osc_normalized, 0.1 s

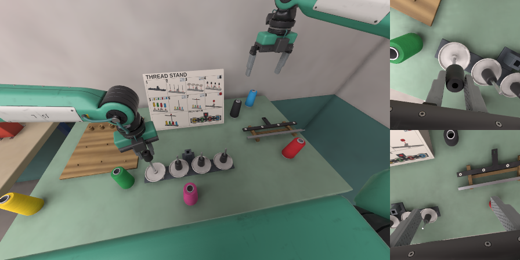R 585 -352 1102, 0 0 -100, 0 -100 0, 110. L 404 116 926, 1 0 -100, 27 -96 0, 28. Base. Camera 133 -14 1319, 66 -11 -74, -16 -99 0

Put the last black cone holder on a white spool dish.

[0.000, 0.000, 0.000, 0.000, 0.000, 0.000, -1.00, -0.007, -0.002, -0.037, 0.000, 0.000, 0.000, 1.00, 0.000, 0.000, 0.000]
